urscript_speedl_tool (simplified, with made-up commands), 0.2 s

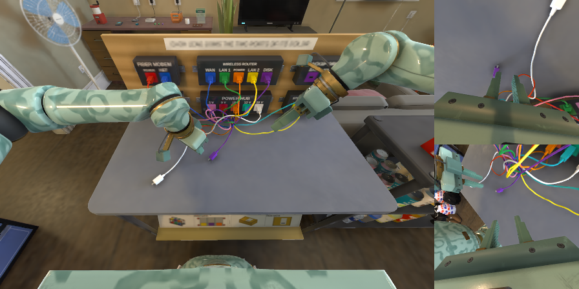R 169 289 304, -57 82 1, 51 34 79, 34. L -67 387 296, 17 96 22, -78 -1 62, 24. Base. Head 0 51. Camera 476, 0 78 63, 100 0 0

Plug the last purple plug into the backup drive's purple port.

right: speedl(in_tool([-0.056, -0.044, 0.073, 0.49, 0.03, 1.49]), a=5)
right: rq_move(176)
left: speedl(in_tool([-0.045, -0.084, 0.127, 0.02, -0.01, 0.13]), a=5)
left: rq_move(199)
set_base([0.000, 0.000, 0.00])
set_head([0.00, 0.00])
